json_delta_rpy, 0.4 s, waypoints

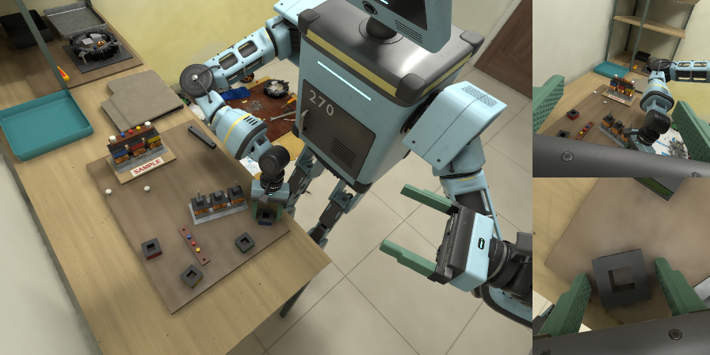R 317 21 854, 22 23 -95, 73 -68 0, 66. L 343 313 1305, 33 -94 -7, -94 -33 -1, 110. Base. Camera 683 326 1709, -44 -40 -81, -76 64 10

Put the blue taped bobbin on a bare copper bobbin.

{"right": {"position": {"x": 0.1, "y": -0.3, "z": 0.3}, "rotation": {"roll": 0.1, "pitch": 0.2, "yaw": -0.8}, "grip": 0.32}, "left": {"position": {"x": -0.4, "y": 0.3, "z": -0.4}, "rotation": {"roll": 0.1, "pitch": -0.9, "yaw": 0.1}}, "base": {"forward": -0.2, "left": -0.2, "turn_left": 0.0}}
